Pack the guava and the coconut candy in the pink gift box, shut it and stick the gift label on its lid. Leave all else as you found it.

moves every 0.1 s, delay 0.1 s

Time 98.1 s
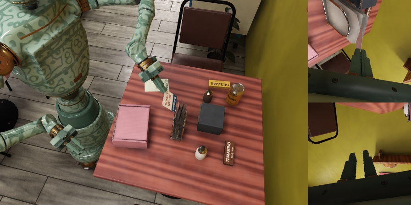C556 R420741346581511443557501582016e334696333 L508709403559556442561422486000e487657504

L452529492497499500500
L454528492497499500500
L454529493497499500500
L454528492497499501500e488534472
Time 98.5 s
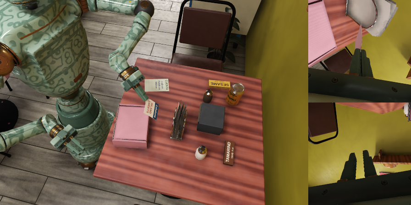C556 R420741346581511443557501582016e334696333 L485722399560553440561421492000e485674491

L455529492497499501500e485534473
L458531493498499503500e483534476
L474532496499499509500e489523489
L490532499501499515500e497509501
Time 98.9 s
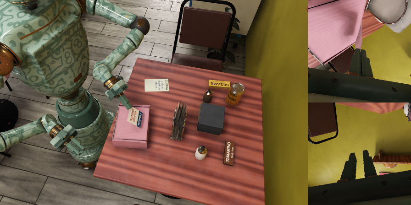C556 R420741346581511443557501582016e334696333 L467735395559553439564423496000e479686482

L500523501501500518500e504497509
L502513501501501519500
L502508500502501519500
L501506500502500518500
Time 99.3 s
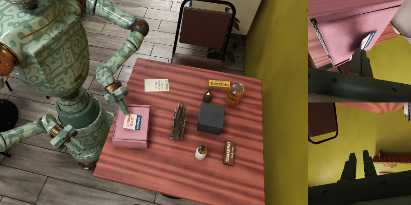C556 R420741346581511443557501582016e334696333 L467744395544567440582443495000e481684487

L501504500501500514500
L501502501500500509500
L500501501500500505500
hold
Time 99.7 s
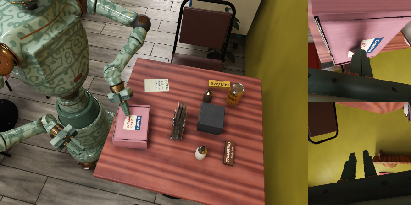C556 R420741346581511443557501582016e334696333 L467746395531575441591459495000e482683489

hold
hold
L500502500
L500504500
L500507500
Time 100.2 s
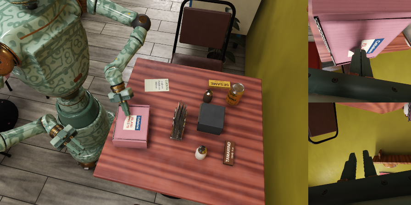C556 R420741346581511443557501582016e334696333 L467746395530574441591459495000e482683489

L500500500500500500500
hold
hold
hold
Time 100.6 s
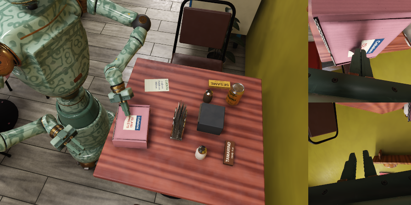C556 R420741346581511443557501582016e334696333 L467746395530574440591459495000e482683489

hold
hold
L499501500
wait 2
L500501500501500501515
L503498500
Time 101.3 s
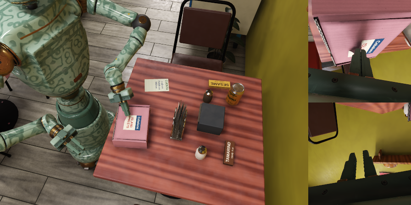C556 R420741346581511443557501582016e334696333 L467746395530575441591459495011e482683489

L507495500500500500520
L508494500
L507495500
L504496500
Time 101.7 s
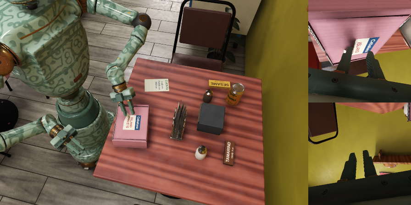C556 R420741346581511443557501582016e334696333 L470744395530575441591459495031e483682490

hold
L494497501
L489495501
L487492501
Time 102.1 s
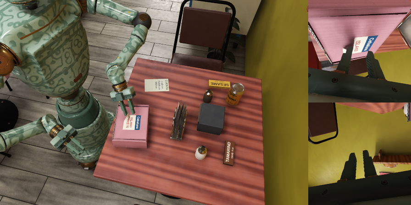C556 R420741346581511443557501582016e334696333 L468743395530575441591459494031e483681490

L488489501
L492488501
L497489500
L500493500
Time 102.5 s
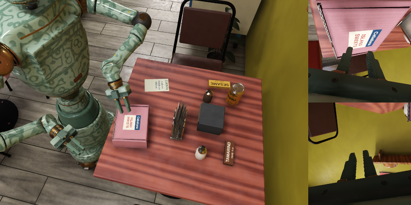C556 R420741346581511443557501582016e334696333 L465738396530575441591459495031e483679489

hold
hold
hold
L501501499503498500497
L503503497507496500491
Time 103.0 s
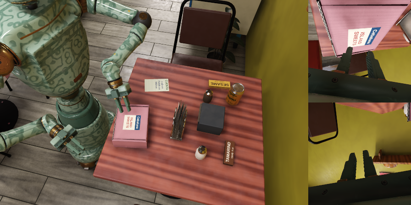C556 R420741346581511443557501582016e334696333 L465738396530575441591459495031e483678488

L505505494512495499500
L506507494515494499494
L506507494516492499500e489486465
L506507494516492499494
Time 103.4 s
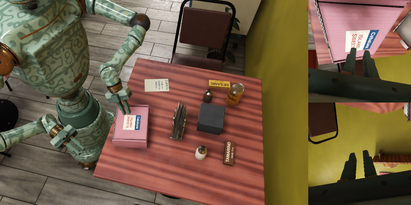C556 R420741346581511443557501582016e334696333 L467740393535584459591460495016e480674476

L506506493517492499500
L506505494517492499497
L506505494516493499500
L505506494514493499495
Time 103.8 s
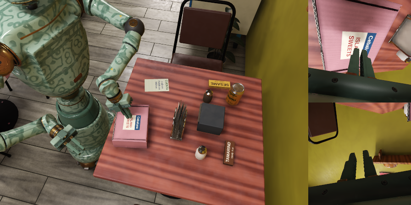C556 R420741346581511443557501582016e334696333 L470743390539591485591460496005e472671461

L506509496510495499500
L508511499
L506508501501500500500
L502502501500500500500
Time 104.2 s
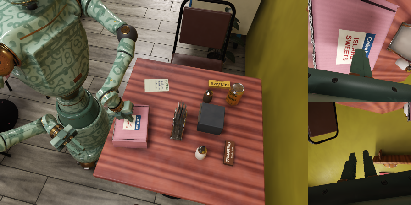C556 R420741346581511443557501582016e334696333 L473747389540591499591460496000e468674456

hold
hold
L500500500
L500502500
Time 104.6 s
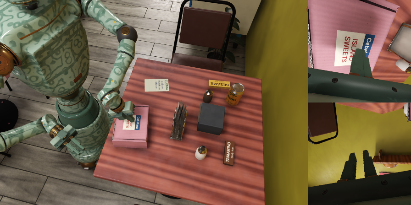C556 R420741346581511443557501582016e334696333 L473747389540591499591460496000e468674456

L500504500
L500505500
L500506501
L500506501
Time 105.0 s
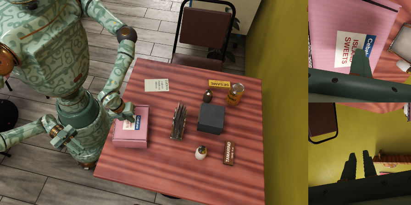C556 R420741346581511443557501582016e334696333 L473749389540591499591460496000e467675456

L500505500
L500506500
L500500500
hold
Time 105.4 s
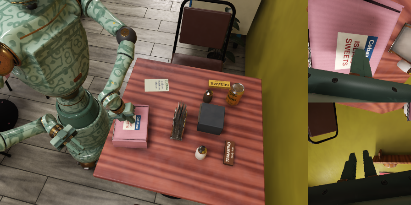C556 R420741346581511443557501582016e334696333 L473750389541591498591459496000e467676456

hold
hold
hold
hold
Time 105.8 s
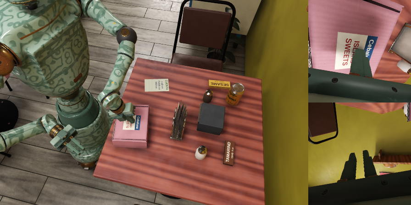C556 R420741346581511443557501582016e334696333 L473750389540591498591460496000e467676456

L499496500
L496493500
L487495501
L479499502
L484505501
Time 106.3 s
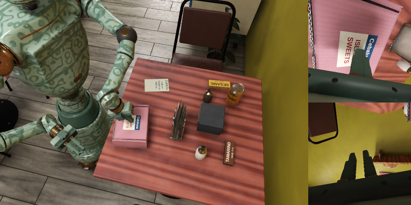C556 R420741346581511443557501582016e334696333 L469749389540592498591460496000e467674455

L494508500
L499506500
L500501501
L500496502
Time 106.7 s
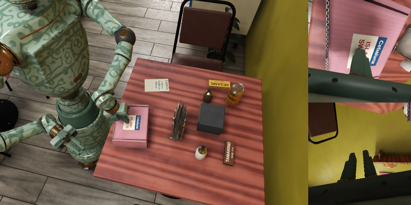C556 R420741346581511443557501582016e334696333 L467750389541591498591459496000e466675454

L500492505
L501494514
L501499522
L501505517
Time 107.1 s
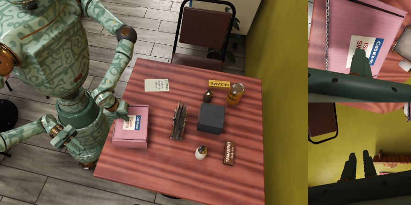C556 R420741346581511443557501582016e334696333 L467748393540591498591460496000e470673458

L501508506
hold
hold
L500496500
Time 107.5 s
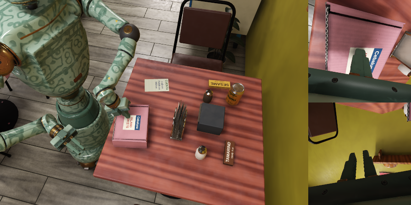C556 R420741346581511443557501582016e334696333 L467750396541591499591459496000e470674459

L503492500
L514494499
L522499499
L516505500
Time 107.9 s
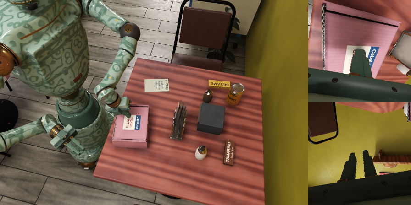C556 R420741346581511443557501582016e334696333 L471748396540591499591460496000e472673461

L506508500
hold
hold
L500497500
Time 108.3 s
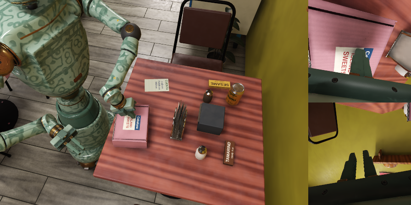C556 R420741346581511443557501582016e334696333 L474750396541591499591459496000e472675461

L503493500
L513494499
L521499499
L516505500
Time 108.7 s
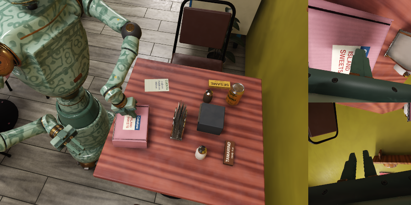C556 R420741346581511443557501582016e334696333 L478748395540591499591460496000e473674462

L506508500
L500505500
hold
L499498499
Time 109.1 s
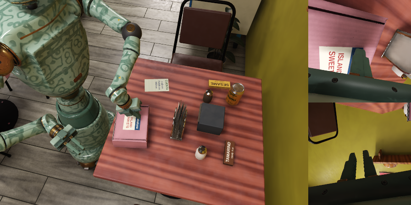C556 R420741346581511443557501582016e334696333 L480750395541591498591459496000e472675463

L499494496
L499494486
L498499479
L498505484
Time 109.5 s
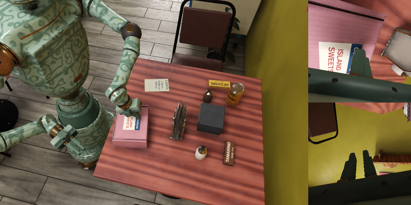C556 R420741346581511443557501582016e334696333 L480748391540592499591460496000e469676459

L499507494
L500505500
hold
L500498499
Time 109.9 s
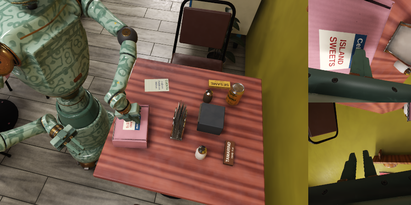C556 R420741346581511443557501582016e334696333 L480750388541591498591459496000e468677457

L500494496
L500495486
L499499480
L498504485
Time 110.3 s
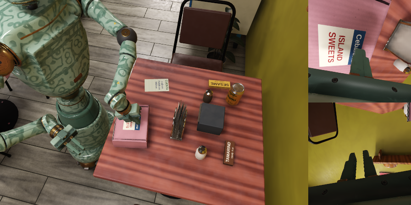C556 R420741346581511443557501582016e334696333 L480749384540592499591460496000e464677453

L499507494
L500506500
L500503501
L499498501
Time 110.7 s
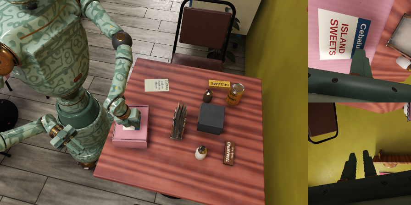C556 R420741346581511443557501582016e334696333 L480750381541591498591459496000e462678451

L496494501
L486494502
L478498502
L483505501
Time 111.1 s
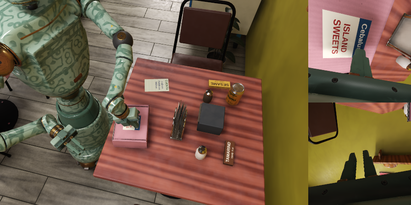C556 R420741346581511443557501582016e334696333 L476748382540592498591460496000e463677451

L494508500
L500506501
L500502501e500497499
L499497501
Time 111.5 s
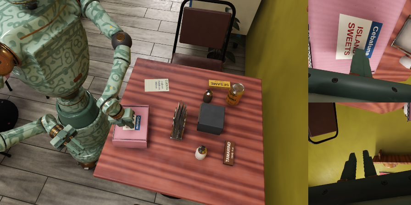C556 R420741346581511443557501582016e334696333 L473750382540591498591459496000e462678451

L496493501
L487494501
L479499502
L484505501
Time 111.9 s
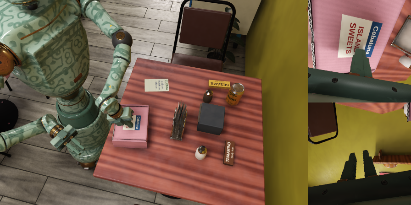C556 R420741346581511443557501582016e334696333 L469748382540591498591460496000e462676450

L494508501
hold
L500500500
L500493500
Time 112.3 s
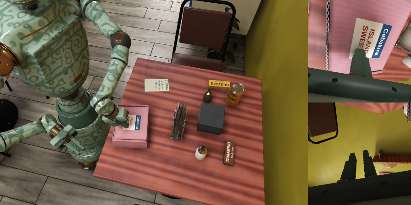C556 R420741346581511443557501582016e334696333 L466750382540591498591460496000e461677450

L500485500
L501480501
L500482501
L500489500
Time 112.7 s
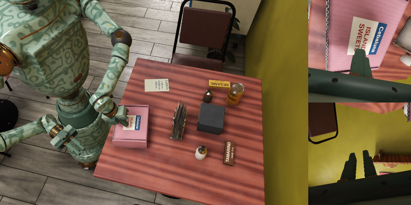C556 R420741346581511443557501582016e334696333 L466744382540591498591460496000e463673450

hold
hold
hold
R500499500500500500540 L500492504500500500511
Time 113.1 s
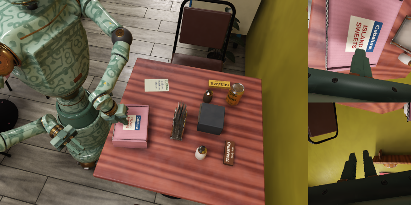C556 R420741346581511443557501582016e334696333 L466743382540592499591460496000e463672450

R500499500500500500540 L501483508500500500534
R500499501500500500540 L502473516
R500500501500500500512 L503468523500500500518
L504469532
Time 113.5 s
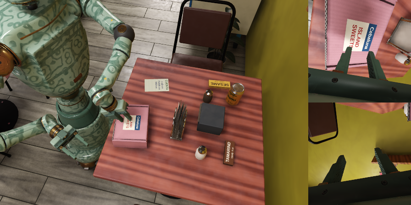C556 R420741346581511443557501582066e334696333 L467734387540591498591459496047e469664456

L504474539500500500513
L504479544
L505482545501499500511
L505484543
